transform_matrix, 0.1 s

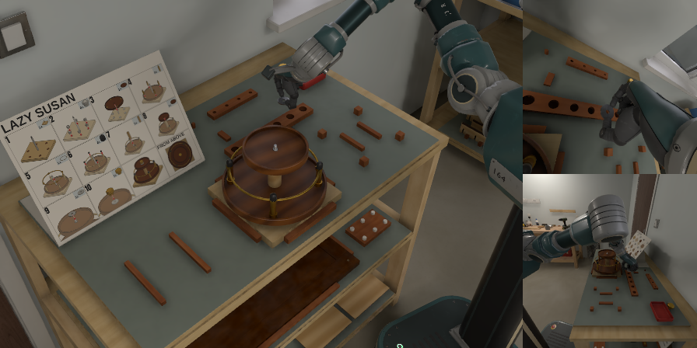R 300 -553 125, 0 -1 -100, -10 -99 1, 14, tips 18 26 107, 18 66 108, 6 44 67, -10 41 59, -21 41 54. Base. Camera 920 502 1066, -33 -63 -70, -89 46 0
matrix: 0.995 -0.100 -0.001 0.300 -0.100 -0.995 -0.006 -0.553 -0.001 0.007 -1.000 0.125; gripper: 0.014; thumb: 0.018 0.026 0.107; index: 0.018 0.066 0.108; middle: 0.006 0.044 0.067; ring: -0.010 0.041 0.059; little: -0.021 0.041 0.054
base: 0.000 0.000 0.000

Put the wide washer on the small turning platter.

matrix: 0.998 0.060 0.000 0.315 0.060 -0.998 -0.005 -0.533 0.000 0.005 -1.000 0.134; gripper: 0.011; thumb: 0.017 0.028 0.106; index: 0.018 0.063 0.106; little: -0.021 0.040 0.053
